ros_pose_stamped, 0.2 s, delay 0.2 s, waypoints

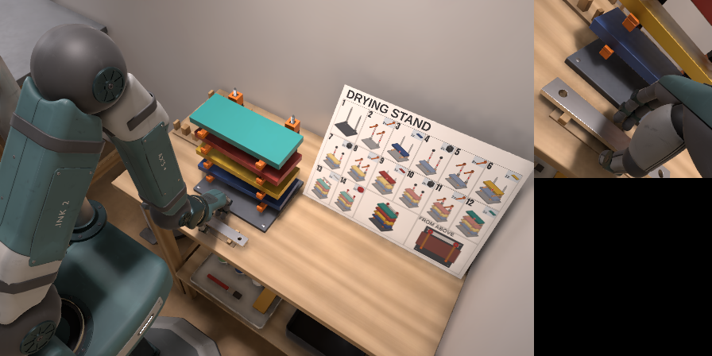R 49 394 26, 0 0 -100, 1 100 0, 38, tips 15 20 124, 24 73 125, 6 73 125. Base. Camera 445 31 874, -34 51 -79, 83 56 1
pose: {position: {x: 0.0486, y: 0.3944, z: 0.0260}, orientation: {x: -0.006, y: -1.000, z: 0.000, w: 0.001}}
gripper: {position: 0.0382}
thumb: {thumb_x: 0.0153, thumb_y: 0.0200, thumb_z: 0.1240}
index: {index_x: 0.0237, index_y: 0.0731, index_z: 0.1253}
middle: {middle_x: 0.0064, middle_y: 0.0733, middle_z: 0.1253}
base: {forward: 0.0000, left: 0.0000, turn_left: 0.000}

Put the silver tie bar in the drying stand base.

pose: {position: {x: 0.0485, y: 0.3942, z: 0.0254}, orientation: {x: -0.007, y: -1.000, z: 0.000, w: -0.001}}
gripper: {position: 0.0072}
thumb: {thumb_x: 0.0152, thumb_y: 0.0307, thumb_z: 0.1240}
index: {index_x: 0.0237, index_y: 0.0622, index_z: 0.1253}
middle: {middle_x: 0.0064, middle_y: 0.0623, middle_z: 0.1254}
base: {forward: 0.0007, left: 0.0000, turn_left: 0.000}
